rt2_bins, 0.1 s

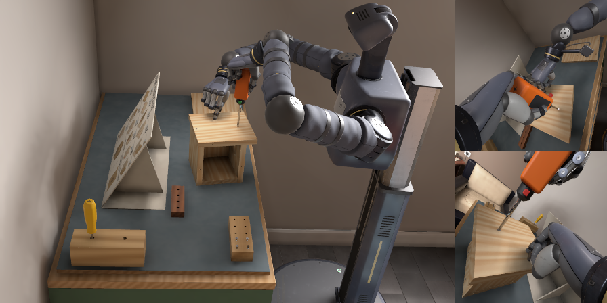R 502 -55 191, 14 46 -88, 22 85 48, 0, tips 21 44 80, 17 50 125, 6 44 74, -10 40 66, -22 38 60. L 429 -6 334, 5 -5 -100, -81 58 -7, 32, tips 31 -20 123, 21 -71 125, 5 -63 123, -10 -43 56, -22 -42 51. Base. Camera 443 1512 1093, 0 -83 -55, -100 -5 8

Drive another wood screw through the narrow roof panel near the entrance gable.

0 128 128 128 128 128 128 255 128 128 128 128 128 128 128 128 128 128 128 128 128 128 128 128 128 128 128 128 128 209 128 128 128 128 128 128 128 128 128 128 128 128 128 128 128 128 128 128
